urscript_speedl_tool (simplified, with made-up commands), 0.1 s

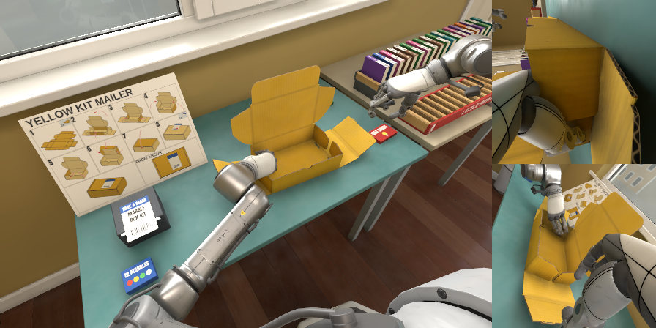R 364 496 602, -20 97 10, -98 -20 0, 27, tips 15 21 125, 17 82 127, 7 47 83, -11 43 72. L -6 622 558, -24 59 77, -96 0 -30, 0, tips 17 -41 134, 25 -54 136, 6 -54 135, -12 -53 131. Base. Camera 649, -5 75 66, 100 7 0

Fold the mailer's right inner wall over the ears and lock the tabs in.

right: speedl(in_tool([0.000, 0.000, 0.000, 0.00, 0.00, 0.00]), a=5)
right: rq_move(67)
right: set_thumb([-0.020, -0.109, 0.013])
right: set_index([0.015, 0.097, 0.010])
right: set_middle([-0.001, 0.238, 0.172])
right: set_ring([-0.015, 0.229, 0.240])
left: speedl(in_tool([0.000, 0.000, 0.000, 0.00, 0.00, 0.00]), a=5)
left: rq_move(255)
left: set_thumb([-0.010, 0.000, 0.000])
left: set_index([0.000, 0.000, 0.000])
left: set_middle([0.000, 0.000, 0.000])
left: set_ring([0.000, 0.000, 0.000])
set_base([0.000, 0.000, 0.00])
